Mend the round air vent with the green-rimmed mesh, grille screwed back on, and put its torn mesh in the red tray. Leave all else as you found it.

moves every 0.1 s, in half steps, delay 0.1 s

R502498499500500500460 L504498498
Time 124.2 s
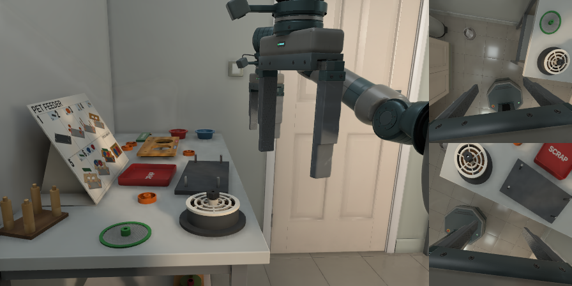C513 R538546488500600500466500594128e591493552 L528532363500600500466500594128e583480299

R496498489500504500460
R485500472500512500460
R467502448500522500462
R450506420500532500500
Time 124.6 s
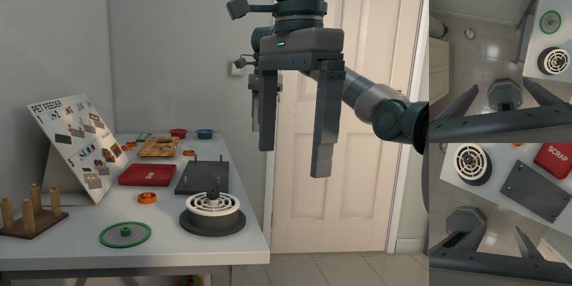C513 R537547485500600500470500595061e591491551 L528532363500600500466500594128e583480299

R435508401500540500500
R427510387499546503500 L502500499
R421510381499548503500
R420512379499548503500
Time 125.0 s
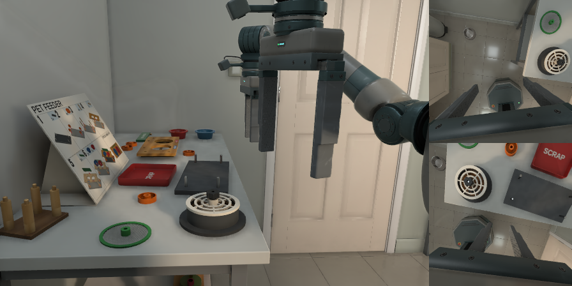C513 R526548470501600501491499600050e582474537 L528532363500600500466500594128e583480299

R420510379498550501500
R419510378496550502500e405472381
R421514381497550504500e398508401
R427524387497550504500e392540420
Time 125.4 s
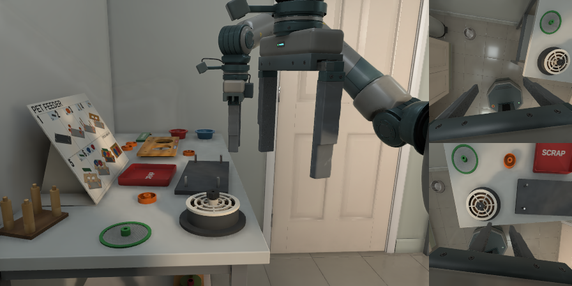C513 R513550451501600501519499598050e567462516 L528532363500600500466500594128e583480299

R436544405499548503500e397558438
R453566427498546501500e410570456
R470576453498540501500e431564474
R486574474496532502500e454550487
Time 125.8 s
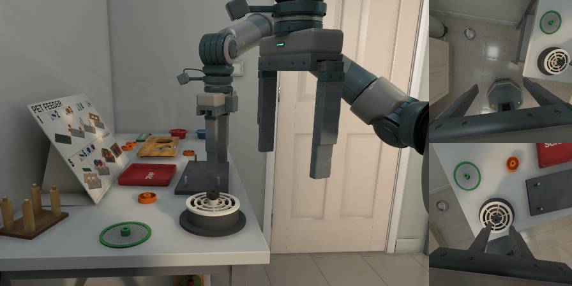C513 R502558436501600501544499590050e551469504 L528532363500600500466500594128e583480299

R494552489497520504500
R501528497
hold
hold
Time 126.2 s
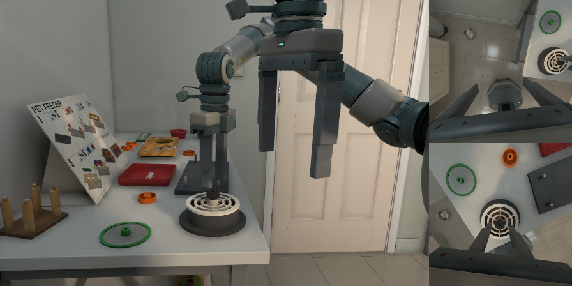C513 R501567434500600500554500584050e545475502 L528532363500600500466500594128e583480299

R502498499500500500500
hold
R504498498500506500497
R504498498500530500500
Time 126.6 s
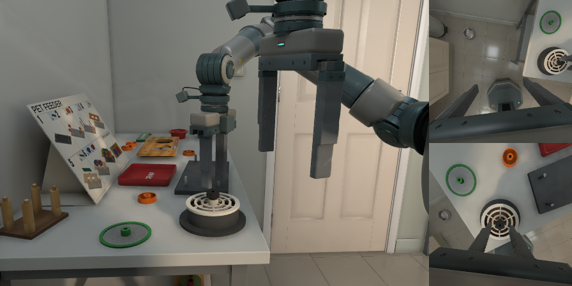C513 R501567434500600500554500584050e545475503 L528532363500600500466500594128e583480299

R504496498500560500500
R502496499500594500500
R502498499500618500500
R502498499500634500500
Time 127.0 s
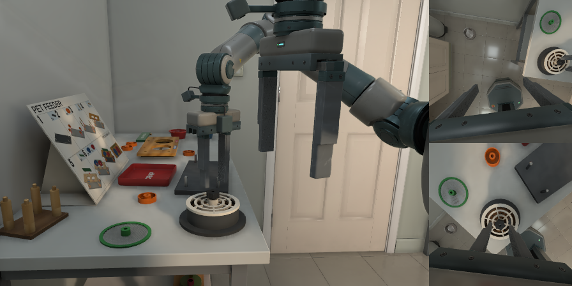C513 R501567434500600500580500560047e546472501 L528532363500600500466500594128e583480299

R504498498500638500500
R503496501500638500500e514458458
R503496501501634502500e510470467
R503496501501630502500e504482477
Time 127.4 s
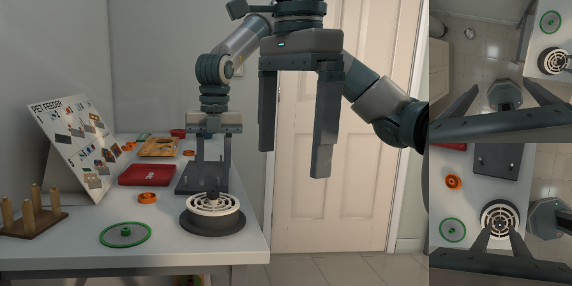C513 R501567434500600500599500487047e549465495 L528532363500600500466500594128e583480299

R502498499500628500500e499498489
R502498499500628500500e494504494
R502498499500628500500e494504494
R504498498500630500500e494504497
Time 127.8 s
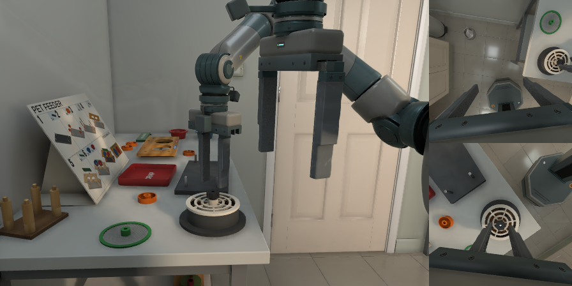C513 R501567434500600500565500424047e550463493 L528532363500600500466500594128e583480299

R504498500500630500500e499494487
R504498498500630500500e500490484
R502498499501634502500e500492484
R502496499501638502500e499498489
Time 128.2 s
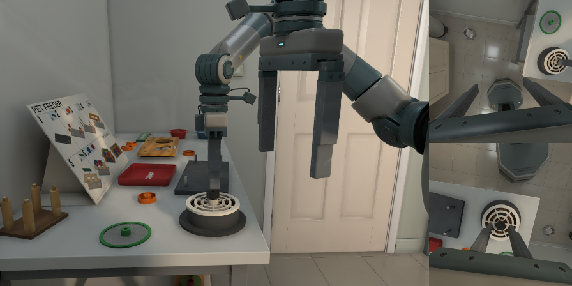C513 R501567434500600500497500400047e551462492 L528532363500600500466500594128e583480299

R503498501500640500500e496502493
R503498501500638500500e493508499
R504498498500630500500e484522513
R504500498502612499500e478536523
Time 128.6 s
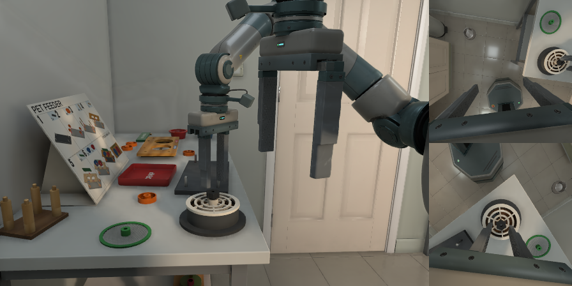C513 R501567434500600500428500431047e551461491 L528532363500600500466500594128e583480299

R501508497500582500500e475542525
R501518497500558500500e474542519
R501530497500544500500e473540513
R503534496500540500500e472540511
